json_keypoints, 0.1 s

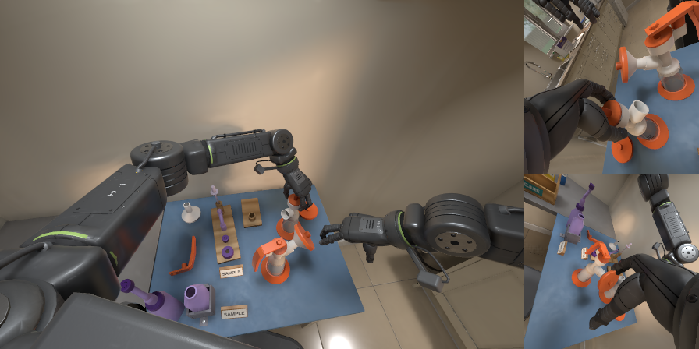R 341 -119 278, -1 1 -100, 21 98 1, 81, tips 12 -11 103, 20 89 104, 6 89 105, -8 33 55, -18 33 50. L 502 5 184, 1 -1 -100, 52 85 0, 47, tips 13 -9 105, 20 -68 106, 6 -69 105, -8 -36 48, -18 -35 43. Base. Camera 130 17 727, 63 16 -76, 24 -97 0
{"right": {"points": [342.1, -120.4, 397.9, 330.9, -167.8, 277.2, 352.0, -69.4, 278.6], "thumb": [12.3, -11.0, 103.0], "index": [20.2, 89.4, 104.2], "middle": [5.7, 89.2, 105.1], "ring": [-8.1, 33.4, 55.2], "little": [-17.9, 32.6, 49.8]}, "left": {"points": [501.0, 5.8, 303.9, 519.7, 33.6, 184.0, 484.9, -23.4, 183.9], "thumb": [12.8, -9.1, 104.6], "index": [20.4, -68.2, 105.5], "middle": [5.7, -68.7, 105.2], "ring": [-8.4, -35.7, 47.6], "little": [-18.4, -35.0, 43.3]}, "base": [0.0, 0.0, 0.000]}

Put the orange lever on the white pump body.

{"right": {"points": [342.2, -120.5, 397.9, 330.9, -167.9, 277.2, 352.0, -69.6, 278.5], "thumb": [12.4, -11.0, 103.1], "index": [20.1, 89.5, 104.5], "middle": [5.7, 89.4, 105.1], "ring": [-8.2, 33.1, 54.5], "little": [-17.5, 32.7, 49.1]}, "left": {"points": [501.1, 5.6, 304.0, 520.3, 34.4, 184.0, 484.4, -24.5, 184.0], "thumb": [12.9, -7.9, 104.6], "index": [20.4, -69.0, 105.5], "middle": [5.7, -69.7, 105.2], "ring": [-8.4, -33.7, 53.6], "little": [-18.4, -34.0, 46.3]}, "base": [0.1, 0.0, 0.000]}
